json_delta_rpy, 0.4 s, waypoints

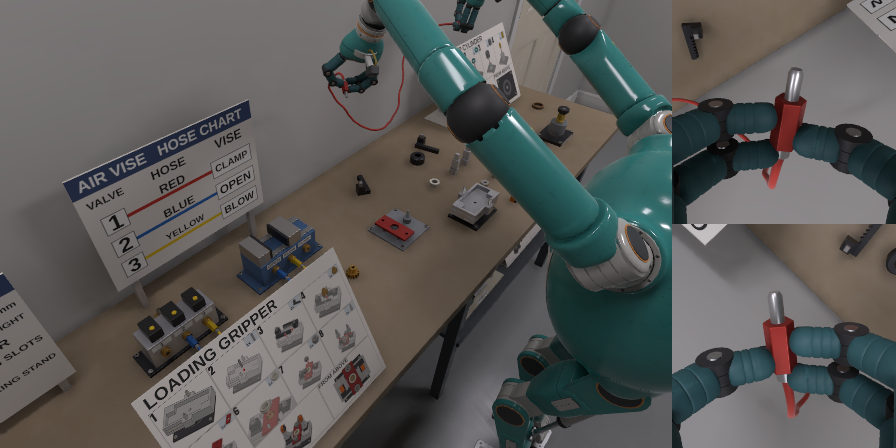R 667 -391 407, 38 -9 -92, -60 74 -32, 6, tips 0 -13 129, 12 11 130, -12 9 130. L 654 173 429, 42 -2 -91, 55 80 24, 6, tips 0 13 128, 12 -11 130, -12 -10 130. Base. Camera 71 923 884, 47 -57 -67, -78 -63 -1

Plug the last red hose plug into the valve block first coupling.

{"right": {"position": {"x": 2.8, "y": 8.0, "z": 33.6}, "rotation": {"roll": -8.1, "pitch": -1.0, "yaw": 13.3}, "grip": 0.00, "thumb": {"thumb_x": 0.0, "thumb_y": 18.7, "thumb_z": -13.4}, "index": {"index_x": 0.0, "index_y": -16.6, "index_z": -9.9}, "middle": {"middle_x": 0.0, "middle_y": -15.4, "middle_z": -10.2}}, "left": {"position": {"x": -1.4, "y": 21.8, "z": 16.1}, "rotation": {"roll": 9.4, "pitch": -1.3, "yaw": -13.8}, "grip": 0.00, "thumb": {"thumb_x": 0.0, "thumb_y": -18.1, "thumb_z": -12.2}, "index": {"index_x": 0.0, "index_y": 16.5, "index_z": -9.7}, "middle": {"middle_x": 0.0, "middle_y": 16.5, "middle_z": -10.3}}, "base": {"forward": -0.1, "left": 0.0, "turn_left": 0.0}}
